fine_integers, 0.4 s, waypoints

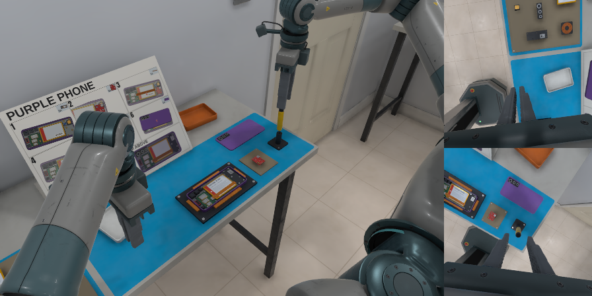R 537 -167 1018, 0 0 -100, 37 -93 0, 45. L 477 391 975, 0 0 -100, 100 0 0, 9. Base. Camera 83 537 1545, 53 -53 -66, -70 -71 0
53727,-16689,101796,-30821,-5836,-9,4451,47657,39055,97548,-22239,-22176,26,906,0,0,0

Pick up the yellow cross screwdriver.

53893,-16611,91476,-30992,-5847,425,4451,47639,39080,97549,-22241,-22175,30,953,-1,-8,0
